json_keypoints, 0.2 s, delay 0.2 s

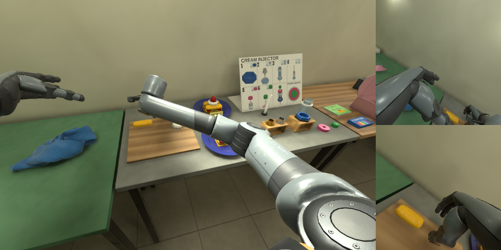R 753 -121 98, 14 -1 -99, 98 -14 14, 46, tips 17 16 123, 26 78 125, 6 78 125, -13 40 67. L 574 112 331, 49 -70 -52, -84 -55 -5, 96, tips 17 13 122, 29 -106 123, 6 -107 125, -18 -107 121. Base. Head -23 39. Camera 129 -34 503, 71 -31 -63, -40 -92 0
{"right": {"points": [735.5, -120.0, 217.2, 720.7, -116.2, 93.7, 785.1, -125.6, 103.2], "thumb": [16.6, 15.5, 123.3], "index": [26.3, 77.7, 124.6], "middle": [5.6, 77.8, 124.9], "ring": [-13.1, 40.4, 66.8]}, "left": {"points": [514.8, 195.5, 394.0, 525.2, 80.0, 328.4, 622.1, 143.5, 334.5], "thumb": [16.8, 12.6, 122.0], "index": [29.1, -106.0, 123.5], "middle": [5.6, -106.9, 124.6], "ring": [-18.0, -107.0, 121.0]}, "base": [0.0, 0.0, 0.000], "head": [-0.406, 0.683]}

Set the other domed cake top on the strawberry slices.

{"right": {"points": [776.7, -88.1, 211.0, 745.5, -82.8, 90.7, 810.5, -92.2, 91.3], "thumb": [16.7, 15.3, 123.3], "index": [26.2, 77.9, 124.6], "ring": [-13.2, 40.4, 66.9]}, "left": {"points": [514.6, 195.8, 394.1, 524.9, 80.2, 328.5, 621.9, 143.6, 334.6]}}
